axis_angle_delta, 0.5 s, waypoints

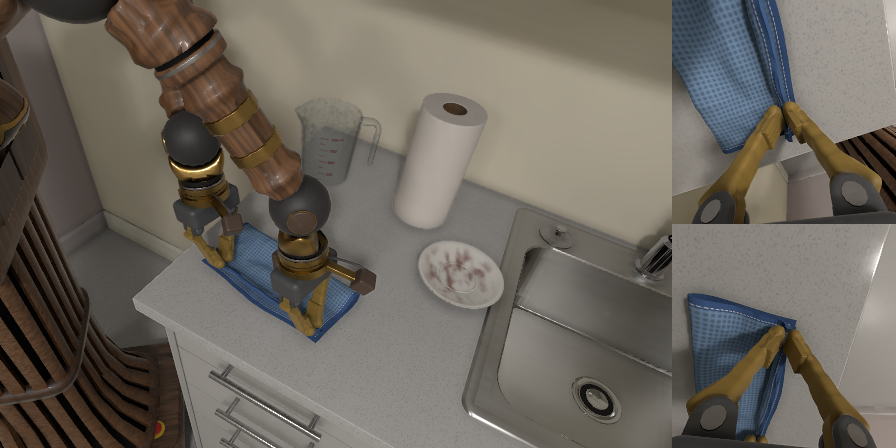R 536 -263 23, 11 -13 -99, -78 -63 -1, 1. L 418 -119 23, 11 -13 -99, -78 -63 0, 1. Camera 421 -599 560, 26 68 -69, 96 -24 13

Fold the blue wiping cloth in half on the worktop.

right position: 0.0 0.0 0.0; rotation: -0.99 -0.02 -0.15 0.1; gripper: 2.4
left position: 0.0 0.0 0.0; rotation: 0.23 0.97 -0.03 0.1; gripper: 2.4
